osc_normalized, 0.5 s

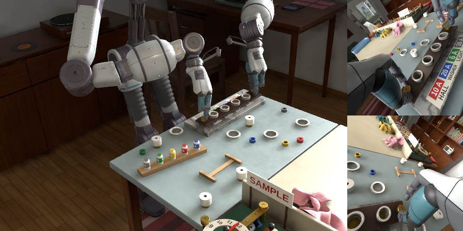R 536 -172 872, 1 1 -100, 78 -62 0, 18, tips 21 31 153, 22 86 155, 8 54 93. L 541 133 848, 1 -1 -100, -85 52 -2, 8, tips 24 -38 153, 27 -76 156, 9 -56 79. Base. Camera 1504 -1176 1673, -65 57 -51, 68 73 -6

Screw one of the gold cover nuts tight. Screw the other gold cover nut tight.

[-0.001, -0.001, 0.022, -0.004, -0.003, 0.436, 0.70, 0.000, 0.000, 0.000, 0.000, 0.000, 0.000, 0.000, 0.000, 0.000, 0.000, 0.000, 0.000, 0.000, 0.000, 0.000, 1.00, 0.000, 0.000, 0.000, 0.000, 0.000, 0.000, 0.000, 0.000, 0.000, 0.000, 0.000, 0.000]
